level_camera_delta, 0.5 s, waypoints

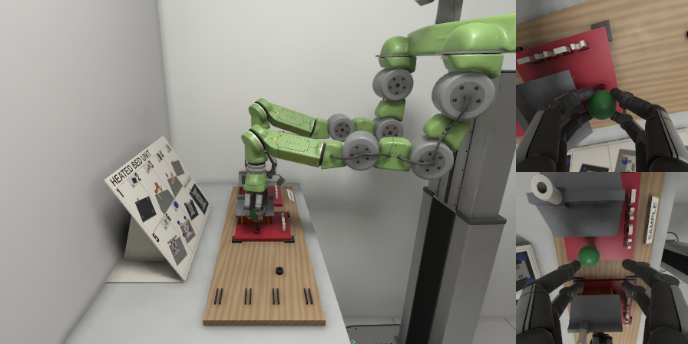R 9 426 1211, 0 100 0, 100 0 -1, 59, tips 18 -38 147, 18 37 147, -18 38 147, -18 -38 147. L -8 478 957, 0 100 0, -28 0 -96, 22, tips 19 18 145, 18 -19 145, -18 -19 145, -18 18 146. Base. Camera 582, 0 33 95, 100 1 0

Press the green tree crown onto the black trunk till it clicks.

R500500500500500500501t500500500i500500500m500500500r500500500 L503517499499500500484t500488496i501518494m501518494r501481493 B500500500
